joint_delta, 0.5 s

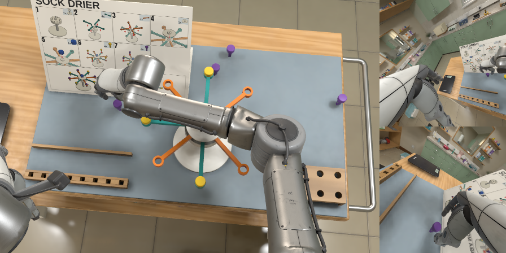R joints 46 50 -50 80 63 -48 6, 759 -319 84, 0 0 -100, 88 48 0, 29, tips 13 19 135, 17 83 136, 7 47 80, -11 44 71. L joints 107 38 -65 96 -104 96 -100, 559 -50 483, 0 0 -100, -100 0 0, 104, tips 9 10 133, 25 -112 135, 6 -113 135, -11 -113 131. Torso joints 851. Base. Camera 258 -165 1165, 27 -23 -94, -64 -77 1

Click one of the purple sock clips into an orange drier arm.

R495486496476498515486493t501506500i500495500m500500500r500500499 L500500500499500500499500 B500500500
